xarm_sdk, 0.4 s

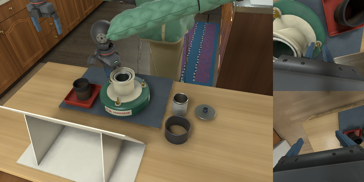R 653 -385 225, 0 0 -100, 0 100 0, 110. L 752 -39 95, 0 0 -100, -48 -88 0, 29. Camera 1367 336 663, -67 -29 -68, -34 94 -6
right.set_servo_cartesian([653.0, -385.4, 224.7, -180.0, -0.1, -180.0])
right.set_gripper_position(850)
left.set_servo_cartesian([752.1, -38.8, 94.8, 179.8, 0.1, -28.4])
left.set_gripper_position(224)

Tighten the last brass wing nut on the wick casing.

right.set_servo_cartesian([652.7, -386.9, 224.3, -180.1, -0.1, -179.9])
left.set_servo_cartesian([752.1, -39.5, 86.5, 179.9, 0.1, -28.4])
